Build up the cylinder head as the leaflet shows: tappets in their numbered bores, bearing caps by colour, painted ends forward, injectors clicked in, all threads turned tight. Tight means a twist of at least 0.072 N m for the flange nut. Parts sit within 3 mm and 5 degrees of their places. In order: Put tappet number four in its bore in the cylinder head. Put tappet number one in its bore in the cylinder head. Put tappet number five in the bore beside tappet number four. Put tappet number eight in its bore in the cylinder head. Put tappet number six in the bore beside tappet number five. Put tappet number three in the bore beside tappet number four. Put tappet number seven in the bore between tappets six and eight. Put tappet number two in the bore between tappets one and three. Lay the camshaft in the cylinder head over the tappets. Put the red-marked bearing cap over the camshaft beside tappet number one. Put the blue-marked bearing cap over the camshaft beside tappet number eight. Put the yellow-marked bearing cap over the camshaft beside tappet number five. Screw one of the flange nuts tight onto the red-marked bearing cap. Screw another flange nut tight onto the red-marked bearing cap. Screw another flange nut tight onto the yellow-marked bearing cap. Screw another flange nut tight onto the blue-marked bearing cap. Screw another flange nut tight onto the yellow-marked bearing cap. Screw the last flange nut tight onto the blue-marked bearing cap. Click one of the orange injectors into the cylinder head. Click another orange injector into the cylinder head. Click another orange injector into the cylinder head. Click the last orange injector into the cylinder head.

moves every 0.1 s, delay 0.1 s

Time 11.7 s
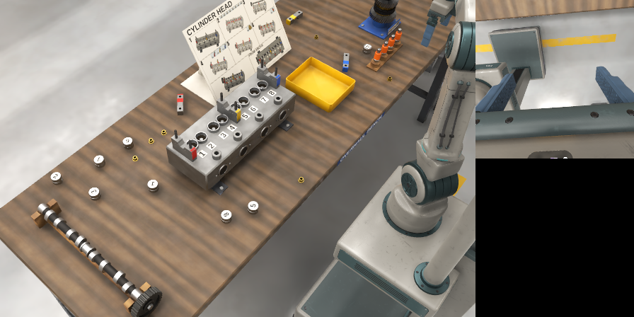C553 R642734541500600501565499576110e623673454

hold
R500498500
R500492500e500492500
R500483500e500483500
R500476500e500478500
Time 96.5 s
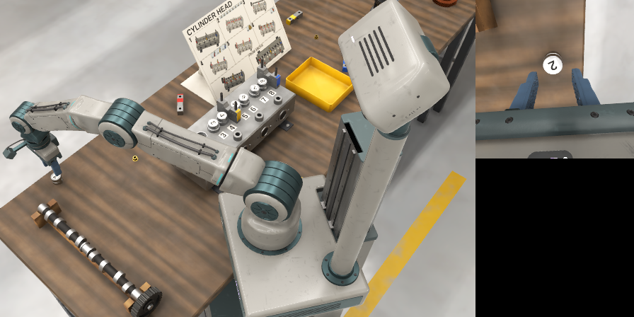C553 R359813478500600500424500566045e435723446

R500514497
R500521497
R500523498
R500519499
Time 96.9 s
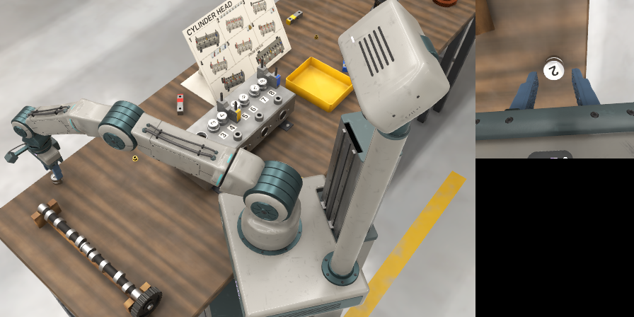C553 R358818477500600500424500565045e434726446

R499511500
R500505500
hold
R500500500
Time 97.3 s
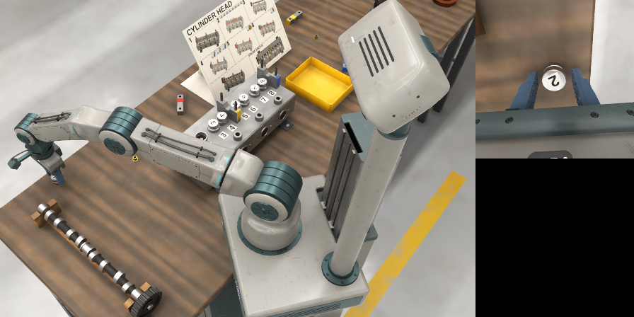C553 R358824477500600500424500565045e433731446

R500499500500501500475
hold
hold
hold
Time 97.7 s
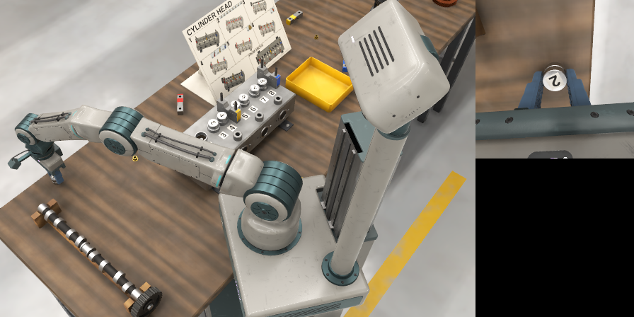C553 R358824477500600500425500566031e433731446

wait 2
R500494500
R503488502
R515481508
R528478515
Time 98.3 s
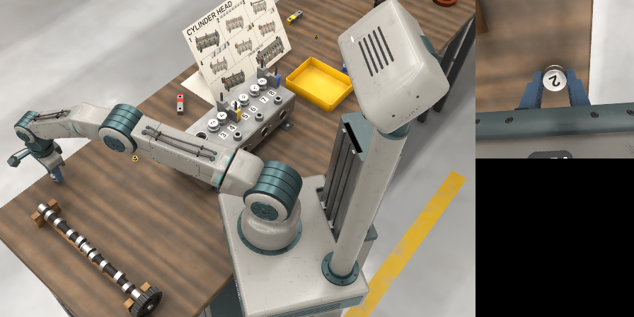C553 R361820478500600500425500566031e435725446

R537475520
R542475522
R545475522500499499500
R546475522
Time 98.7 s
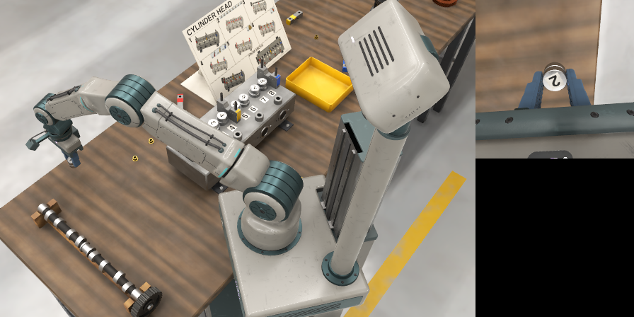C553 R378809487499600500425500566031e444704451

R547476521
R547477520
R548477517
R548477515e528467502
